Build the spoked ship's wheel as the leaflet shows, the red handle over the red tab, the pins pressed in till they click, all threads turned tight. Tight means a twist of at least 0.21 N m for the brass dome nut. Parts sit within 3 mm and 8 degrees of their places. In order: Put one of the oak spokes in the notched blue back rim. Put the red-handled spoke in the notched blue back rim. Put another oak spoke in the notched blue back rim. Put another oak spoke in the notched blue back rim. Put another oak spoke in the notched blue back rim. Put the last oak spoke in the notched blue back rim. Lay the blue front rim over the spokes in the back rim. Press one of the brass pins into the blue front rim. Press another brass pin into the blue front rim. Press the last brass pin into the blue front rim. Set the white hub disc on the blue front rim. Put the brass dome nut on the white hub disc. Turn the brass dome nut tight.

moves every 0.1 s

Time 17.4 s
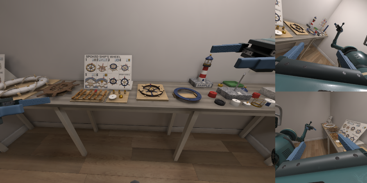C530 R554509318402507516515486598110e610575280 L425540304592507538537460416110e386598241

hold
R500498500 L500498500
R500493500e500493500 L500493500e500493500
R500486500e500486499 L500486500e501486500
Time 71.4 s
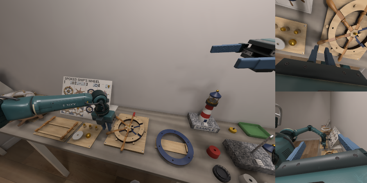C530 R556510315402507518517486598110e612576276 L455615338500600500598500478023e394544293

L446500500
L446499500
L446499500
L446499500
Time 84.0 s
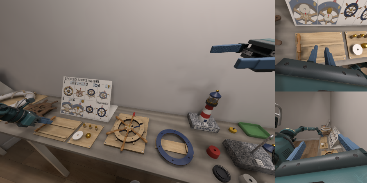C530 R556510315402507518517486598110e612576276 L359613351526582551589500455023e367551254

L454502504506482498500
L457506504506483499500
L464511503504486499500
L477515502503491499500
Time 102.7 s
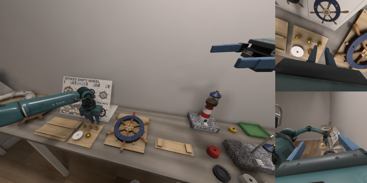C530 R556510315402507518517486598110e612576276 L432616350500600502600500493026e389549289

L497509499
L500504500
hold
L500501500
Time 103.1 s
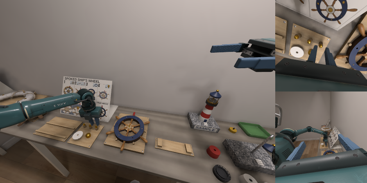C530 R556510315402507518517486598110e612576276 L432619349500600500600500494026e389550289

hold
hold
hold
L499506500
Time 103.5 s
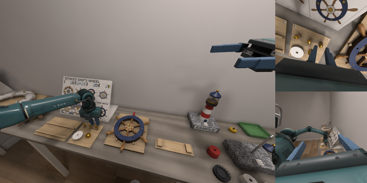C530 R556510315402507518517486598110e612576276 L432619349500600500600500494026e389550289

L499513500
L499516500
L500513500
L500508499
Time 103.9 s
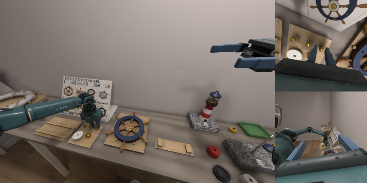C530 R556510315402507518517486598110e612576276 L431625349500600500600500494026e390553289

hold
hold
L500500500500500500474
hold
hold
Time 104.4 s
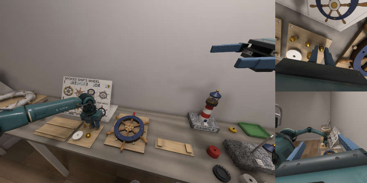C530 R556510315402507518517486598110e612576276 L431625349500600500600500494021e390553289

hold
hold
hold
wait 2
L500492501
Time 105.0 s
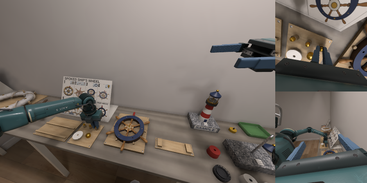C530 R556510315402507518517486598110e612576276 L431625349500600500600500494012e390553289

L501485501
L507478502500502500500
L515475503500503500500
L527479506500506500500e516489515
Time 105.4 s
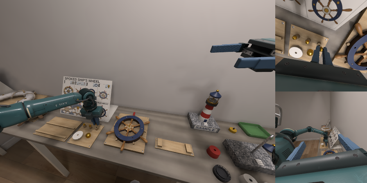C530 R556510315402507518517486598110e612576276 L435617350500600500600500492012e391550290

L538487509500508500500
L545493510500509501500
L549497511500510500500
L550498512500511500500
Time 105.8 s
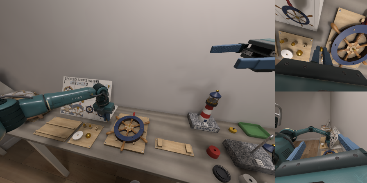C530 R556510315402507518517486598110e612576276 L450613353500600500598500481012e403548299

L550499511500511500500
L550498511500510500500
L551498511501510499500
L551499512501510499500
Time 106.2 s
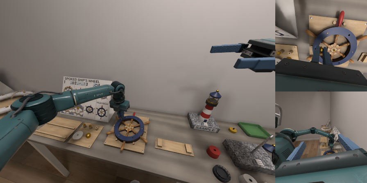C530 R556510315402507518517486598110e612576276 L475613359500600500593500464012e422549307

L549499512501510500500
L545501510500510500500
L540504509500508500500
L529508507501506500500
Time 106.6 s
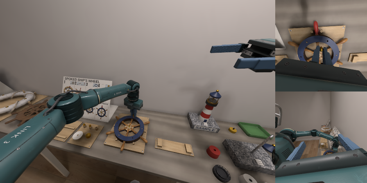C530 R556510315402507518517486598110e612576276 L494613363500600499587500451012e444551309

L517511504501504500500
L507510502
L502507501
L500503501
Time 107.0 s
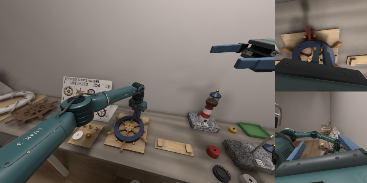C530 R556510315402507518517486598110e612576276 L499617364500600500585500448012e450553308

hold
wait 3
L501500500
hold
L501501499
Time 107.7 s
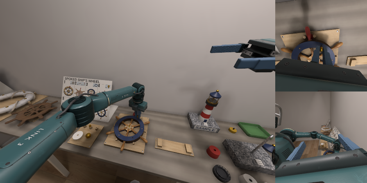C530 R556510315402507518517486598110e612576276 L499617364500600500585500448012e451553308

L500503499
L500505500
L500505500
L500506500
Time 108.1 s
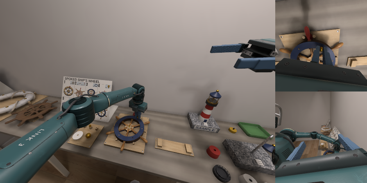C530 R556510315402507518517486598110e612576276 L499619364500600500585500448012e451554308

L500507500
L500508500
L500509500
L500509500
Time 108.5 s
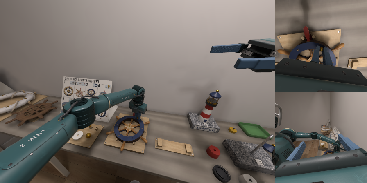C530 R556510315402507518517486598110e612576276 L499621364500600500585500448012e451555308

L500511500
hold
hold
L500503500
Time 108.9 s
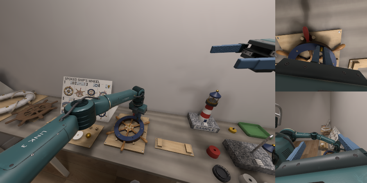C530 R556510315402507518517486598110e612576277 L499623364500600500585500448012e452556308

L500500500
L500497500
L500495500
L500495500
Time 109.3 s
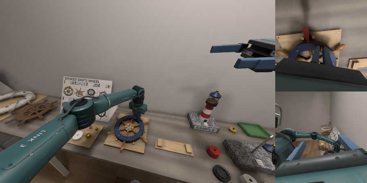C530 R556510315402507518517486598110e612576276 L499622364500600500585500448012e451555308

hold
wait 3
L500501500
L500503500500500500513
L500503500
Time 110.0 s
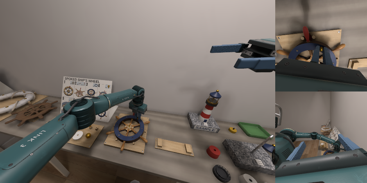C530 R556510315402507518517486598110e612576276 L499622364500600500585500448017e451555308

hold
hold
L500499499
L500492499
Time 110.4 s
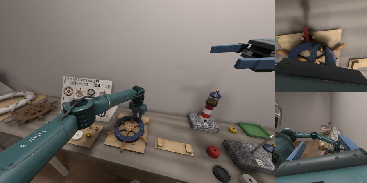C530 R556510315402507518517486598110e612576276 L499622364500600500585500448025e451555308

L496485499
L484481496500497500500
L470483492500493500500
L458488489500491500500
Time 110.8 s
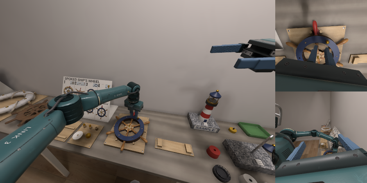C530 R556510315402507518517486598110e612576276 L490615362500600501589500454025e441551309

L451494487500490500500
L448498486499489500500
L446499486499489500500
L446500488499489500500
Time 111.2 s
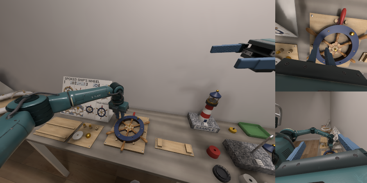C530 R556510315402507518517486598110e612576276 L471613357500600501594500466025e417550305

L446500490499489500500
L445500492499488500500
L445500493500488500500
L445500495500488500500e467494479
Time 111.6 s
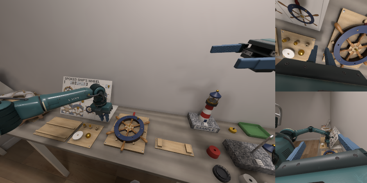C530 R556510315402507518517486598110e612576276 L447613353500600500599500483025e399549296

L446500497499489500500
L449502498499489500500
L456505498500490501500
L468511498500493501500
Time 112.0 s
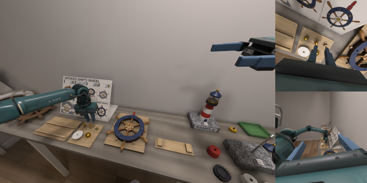C530 R556509315402507518517486598110e612575277 L424614352500600500600500501025e388547288

L481514499500496500500
L491512500
L497507500
hold
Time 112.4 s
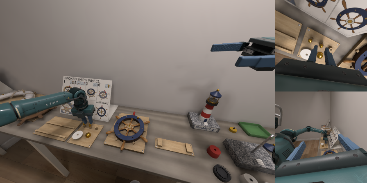C530 R556509315402507518517486598110e612575277 L420618352500600500600500503025e386549286

hold
hold
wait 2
L500507500
L500514500
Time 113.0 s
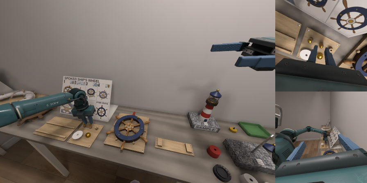C530 R556509315402507518517486598110e612575277 L420619352500600500600500503025e386549287

L500516500
L501512500
L501507500
hold
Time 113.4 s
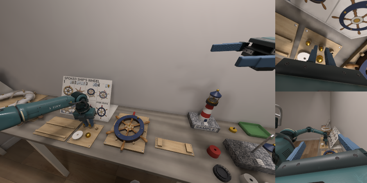C530 R556509315402507518517486598110e612575277 L421624352500600500600500503025e387552287

hold
L500500500500500500476
hold
hold
hold
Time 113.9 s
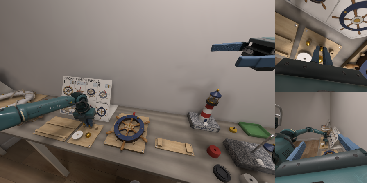C530 R556509315402507518517486598110e612575277 L421624352500600500600500503012e387552287

hold
hold
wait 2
L500493500
L501486500
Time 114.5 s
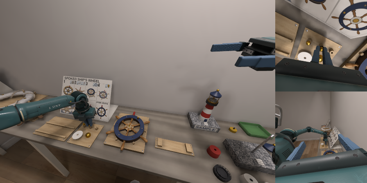C530 R556509315402507518517486598110e612575277 L421623352500600500600500503012e387551287

L505478501500501500500
L512474501500503500500
L525478501500506500500
L536485501500508500500
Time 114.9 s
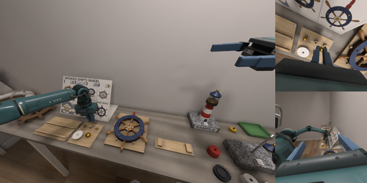C530 R556509315402507518517486598110e612575277 L428613352500600500600500497012e388548288

L544492502499510501500
L548496502500511500500
L549497502500512500500
L549498502500512499500e528497519
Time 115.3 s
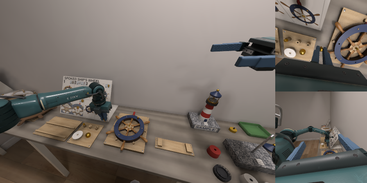C530 R556509315402507518517486598110e612575277 L449611353500600500598500480012e398547296

L545500502500511499500
L540503501500509500500
L529508501500507500500
L517511500
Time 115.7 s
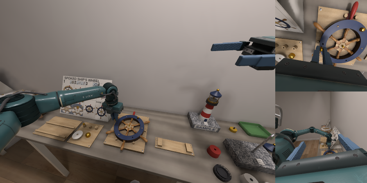C530 R556509315402507518517486598110e612575277 L464613353500600500595500468012e409547302

L507510500500502499500
L502507500
hold
hold
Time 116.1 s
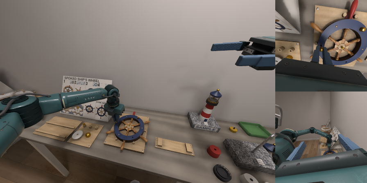C530 R556509315402507518517486598110e612575277 L465615353501600500594499467012e411549303

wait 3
L500501501
L500502501
L500503501
L500504500
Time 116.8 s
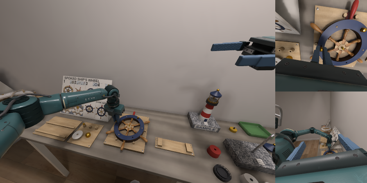C530 R556509315402507518517486598110e612575277 L465616354501600500594499467012e411549303

L500505500
L500505500
L500506500
L500507500
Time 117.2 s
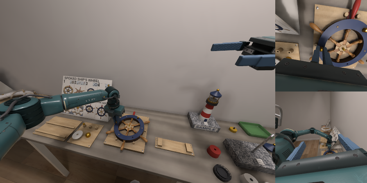C530 R556509315402507518517486598110e612575277 L465618354501600500594499467012e411550303

L500508500
L500510500
L500509500
L500511500
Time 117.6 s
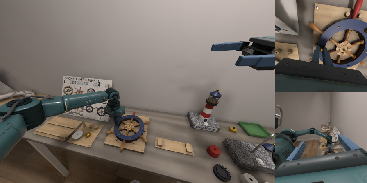C530 R556509315402507518517486598110e612575277 L465620354501600500594499467012e412551303

L500511500
hold
L500503500
L500500500
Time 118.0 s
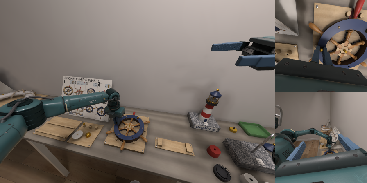C530 R556509315402507518517486598110e612575277 L465621354501600500594499467012e412552303

L500498500
L500495500
hold
hold
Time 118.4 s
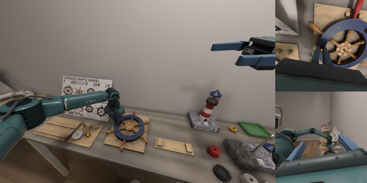C530 R556509315402507518517486598110e612575277 L465620354501600500594499467012e411551303

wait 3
L500501500
L500503500500500500513
hold
hold
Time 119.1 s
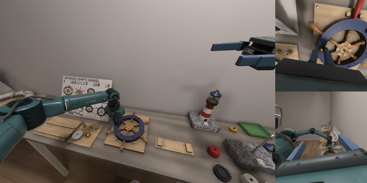C530 R556509315402507518517486598110e612575277 L465621354501600500594499467024e412552303

hold
L500499500
L500493500
L497485500500499500500
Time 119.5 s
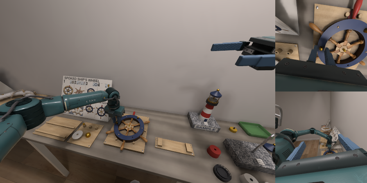C530 R556509315402507518517486598110e612575277 L465619354501600500594499467025e411551303

L484481500500496500500
L469483500500493500500
L457488500500490500500
L450494500500488501500
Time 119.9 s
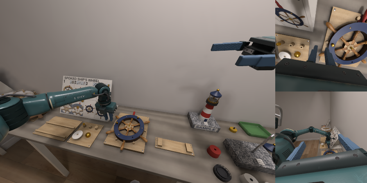C530 R556509315402507518517486598110e612575277 L451612354501600500598500478025e403548299

L447497501500487501500
L446499501500487500500
L445499501500488500500
L446500501500488500500
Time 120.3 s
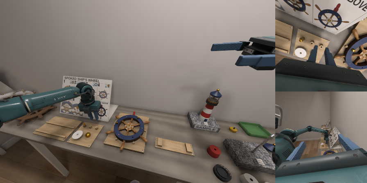C530 R556509315402507518517486598110e612575277 L427612354500600500600500497025e391547291

L450502501500488500500
L456506500500490500500
L468511500500493501500
L480514500500495501500
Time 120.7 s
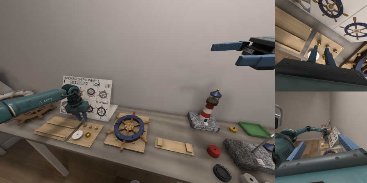C530 R556509315402507518517486598110e612575277 L412614354500600500600500509025e385548285

L492511500
L497506500
L500503500
hold
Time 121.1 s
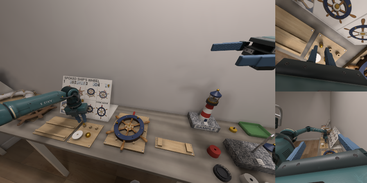C530 R556509315402507518517486598110e612575277 L409617354500600500599500511025e385549285

hold
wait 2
L500507500e501499501
L500514500
L500516500
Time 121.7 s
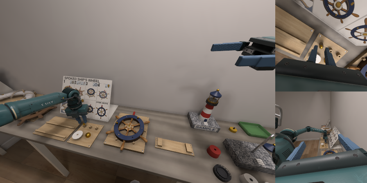C530 R556509315402507518517486598110e612575277 L409620354500600500599500511025e385550285

L500514499
L500507500
hold
L500500500
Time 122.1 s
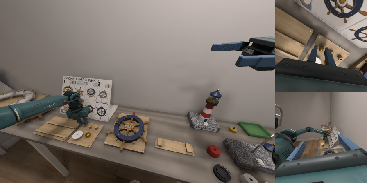C530 R556509315402507518517486598110e612575277 L410624354500600500599500511025e386551285

L500500500500500500476
hold
hold
hold
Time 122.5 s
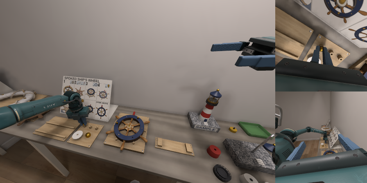C530 R556509315402507518517486598110e612575277 L409624354500600500599500511012e386551285

hold
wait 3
L500492500
L501484500
L508477498500502500500
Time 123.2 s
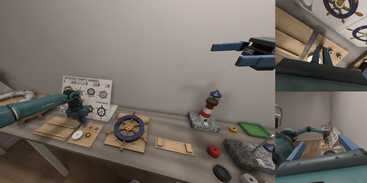C530 R556509315402507518517486598110e612575277 L410621354500600500599500511012e385550285

L518475495499505500500
L530480491499508500500
L540488488500510500500
L548494485500512500500
